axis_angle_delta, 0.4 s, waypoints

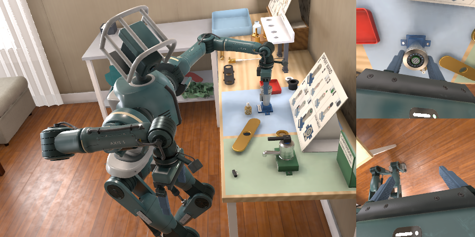R 317 -450 328, 0 0 -100, 0 -100 0, 110. L 425 495 120, 0 0 -100, 7 -100 0, 55. Base. Camera 645 -1052 1023, -35 75 -55, 93 34 -13

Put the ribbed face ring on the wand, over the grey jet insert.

right position: 0.0 0.0 0.0
left position: 0.0 -0.1 0.0; gripper: 7.0
base: 0.0 0.0 0.0
